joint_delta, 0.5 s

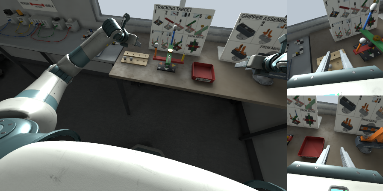R joints 80 68 -83 118 -133 65 62, 685 -403 158, 71 -4 -71, -6 -100 0, 44. L joints 54 39 -45 106 -140 75 33, 774 221 145, 72 -19 -66, -26 -97 0, 39. Torso joints 656. Base. Camera 123 15 567, 53 13 -84, 23 -97 0

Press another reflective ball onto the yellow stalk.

R500499500499500500500500 L392560515539439442546500 B500500500
